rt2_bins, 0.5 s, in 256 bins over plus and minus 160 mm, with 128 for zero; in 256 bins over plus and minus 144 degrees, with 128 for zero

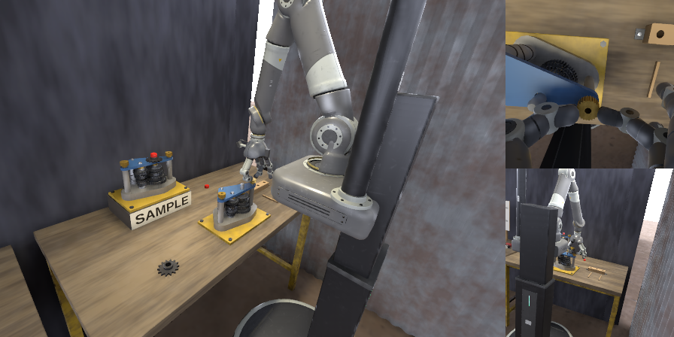R 391 -70 172, 0 1 -100, 3 -100 -1, 21, tips 0 -25 158, 30 94 176, 0 19 160, -30 96 176. Base. Camera -159 665 589, 56 -74 -37, -77 -63 9

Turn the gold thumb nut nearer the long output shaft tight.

0 126 129 128 128 128 75 244 128 128 128 128 128 128 128 128 128 128 128 128 128 128 128
